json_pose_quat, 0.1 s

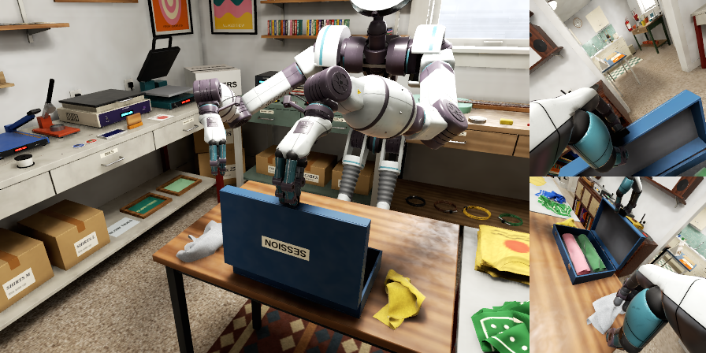R 761 -340 997, 1 0 -100, 83 56 1, 44, tips 21 26 153, 30 90 154, 6 90 154. L 1004 20 1091, 13 1 -99, -99 4 -13, 27, tips 21 -34 153, 30 -82 155, 6 -82 155. Base. Camera 1655 294 1456, -80 -42 -42, -45 89 -2
{"right": {"position": [0.761, -0.340, 0.997], "rotation": [0.003, 0.468, 0.884, 0.004], "gripper": 0.044, "thumb": [0.021, 0.026, 0.153], "index": [0.030, 0.090, 0.154], "middle": [0.006, 0.090, 0.154]}, "left": {"position": [1.004, 0.020, 1.091], "rotation": [0.051, -0.692, 0.719, -0.044], "gripper": 0.027, "thumb": [0.021, -0.034, 0.153], "index": [0.030, -0.082, 0.155], "middle": [0.006, -0.082, 0.155]}, "base": [0.000, 0.000, 0.000]}

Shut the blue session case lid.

{"left": {"position": [0.989, 0.021, 1.091], "rotation": [0.060, -0.691, 0.718, -0.053], "middle": [0.006, -0.081, 0.154]}}
